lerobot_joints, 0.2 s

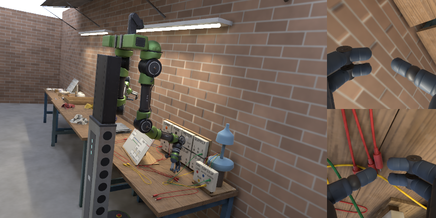R joints 0 -6 79 -27 -105 -27, 357 -292 35, 9 -15 -98, 86 50 0, 12, tips 0 -14 127, 12 15 129, -12 15 129. L joints 58 -4 140 0 -105 -91, 360 504 419, 75 -1 -66, -48 69 -55, 24, tips 0 21 130, 12 -20 131, -12 -20 131. Torso joints 822. Base. Camera -684 -1606 808, 54 82 -19, 84 -52 13
{"right_j1.pos": 0.4, "right_j2.pos": -5.8, "right_j3.pos": 79.4, "right_j4.pos": -27.2, "right_j5.pos": -104.7, "right_j6.pos": -26.5, "right_grip.pos": 10, "right_thumb_x.pos": 0.0, "right_thumb_y.pos": -14.4, "right_thumb_z.pos": 127.1, "right_index_x.pos": 11.5, "right_index_y.pos": 15.1, "right_index_z.pos": 129.1, "right_middle_x.pos": -11.5, "right_middle_y.pos": 14.8, "right_middle_z.pos": 129.3, "left_j1.pos": 58.5, "left_j2.pos": -4.1, "left_j3.pos": 139.8, "left_j4.pos": 0.1, "left_j5.pos": -104.8, "left_j6.pos": -90.5, "left_grip.pos": 19, "left_thumb_x.pos": 0.0, "left_thumb_y.pos": 20.9, "left_thumb_z.pos": 129.5, "left_index_x.pos": 11.5, "left_index_y.pos": -20.4, "left_index_z.pos": 130.6, "left_middle_x.pos": -11.5, "left_middle_y.pos": -19.7, "left_middle_z.pos": 131.0, "t1.pos": 822.2, "forward.pos": 0.0, "left.pos": 0.0, "turn_left.pos": 0.0}

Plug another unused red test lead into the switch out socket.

{"right_j1.pos": 0.0, "right_j2.pos": -5.3, "right_j3.pos": 76.5, "right_j4.pos": -28.1, "right_j5.pos": -101.4, "right_j6.pos": -27.5, "right_grip.pos": 13, "right_thumb_x.pos": 0.0, "right_thumb_y.pos": -17.4, "right_thumb_z.pos": 129.4, "right_index_x.pos": 11.5, "right_index_y.pos": 16.9, "right_index_z.pos": 130.8, "right_middle_x.pos": -11.5, "right_middle_y.pos": 16.7, "right_middle_z.pos": 131.0, "left_j1.pos": 58.4, "left_j2.pos": -4.1, "left_j3.pos": 139.8, "left_j4.pos": 0.1, "left_j5.pos": -104.8, "left_j6.pos": -90.5, "left_grip.pos": 19, "left_thumb_x.pos": 0.0, "left_thumb_y.pos": 20.8, "left_thumb_z.pos": 129.6, "left_index_x.pos": 11.5, "left_index_y.pos": -20.9, "left_index_z.pos": 130.7, "left_middle_x.pos": -11.5, "left_middle_y.pos": -19.5, "left_middle_z.pos": 131.0, "t1.pos": 822.2, "forward.pos": 0.1, "left.pos": 0.1, "turn_left.pos": 0.0}
